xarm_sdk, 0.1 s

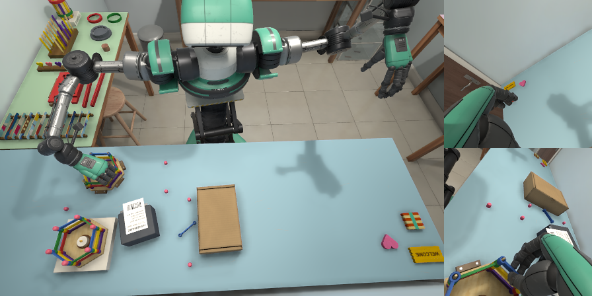R 359 -493 86, -4 -2 -100, 47 88 -4, 1, tips 18 40 124, 22 58 123, 5 55 123, -12 52 120, -28 66 109. L 359 458 400, 1 0 -100, -100 0 -1, 96, tips 15 12 123, 21 -106 124, 4 -106 125, -13 -107 122, -28 -104 102. Base. Camera 780 -130 912, -47 11 -88, 20 98 1
right.set_servo_cartesian([358.5, -493.0, 85.9, -177.9, -1.3, 152.2])
right.set_gripper_position(12)
right.move_thumb(18.2, 40.3, 123.8)
right.move_index(21.9, 58.2, 123.4)
right.move_middle(5.4, 55.2, 123.5)
right.move_ring(-12.0, 52.5, 119.9)
right.move_little(-27.9, 66.1, 108.8)
left.set_servo_cartesian([359.3, 457.8, 399.8, -179.4, -0.1, -90.0])
left.set_gripper_position(850)
left.move_thumb(15.1, 12.0, 123.1)
left.move_index(21.1, -105.7, 124.2)
left.move_middle(4.0, -106.2, 125.3)
left.move_ring(-12.5, -106.9, 121.6)
left.move_little(-28.1, -104.4, 102.2)
base.move(0.0, 0.0, 0.0)

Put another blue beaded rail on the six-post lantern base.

right.set_servo_cartesian([360.2, -491.7, 104.6, -177.9, -1.3, 152.2])
right.set_gripper_position(42)
right.move_thumb(18.2, 39.1, 123.7)
right.move_index(22.0, 59.5, 123.4)
right.move_middle(5.4, 56.8, 123.4)
right.move_ring(-12.0, 56.5, 119.9)
right.move_little(-27.9, 68.4, 108.8)
left.set_servo_cartesian([359.5, 457.6, 399.8, -179.4, -0.1, -90.0])
base.move(0.0, 0.1, 0.0)
